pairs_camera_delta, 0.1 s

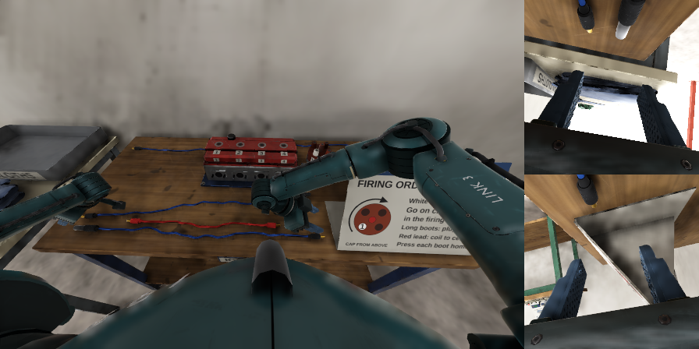R 164 137 529, 77 43 48, 1 -75 66, 55. L -591 119 544, -77 42 49, -5 72 -69, 55. Base. Head 2 47. Camera 582, 0 -69 -73

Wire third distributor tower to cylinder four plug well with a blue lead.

R: position x=+2 y=+9 z=+0 rotation rx=-1.5 ry=+1.0 rz=+0.9 | L: position x=+0 y=+6 z=+2 rotation rx=+0.0 ry=-0.5 rz=+0.2 | base forward=+0 left=+0 turn_left=+0.0
